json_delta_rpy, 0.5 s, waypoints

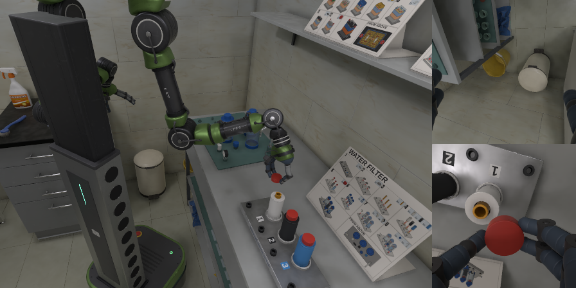R 204 -659 215, 1 1 -100, 43 90 1, 30, tips 0 -24 145, 12 23 146, -12 21 145. L 300 254 237, 41 -17 -90, -51 78 -37, 126, tips 0 75 145, 12 -74 147, -12 -74 147. Base. Camera -602 -806 883, 74 38 -56, 48 -88 4

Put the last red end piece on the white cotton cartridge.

{"right": {"position": {"x": -27.9, "y": -26.8, "z": -24.7}, "rotation": {"roll": -0.3, "pitch": 0.2, "yaw": -2.0}, "grip": 0.12, "thumb": {"thumb_x": 0.0, "thumb_y": 10.6, "thumb_z": -2.5}, "index": {"index_x": 0.0, "index_y": -9.0, "index_z": -2.5}, "middle": {"middle_x": 0.0, "middle_y": -7.1, "middle_z": -2.0}}, "left": {"position": {"x": 0.0, "y": -0.1, "z": 0.0}, "rotation": {"roll": -0.1, "pitch": 0.0, "yaw": 0.0}}, "base": {"forward": -0.1, "left": 0.0, "turn_left": 0.0}}
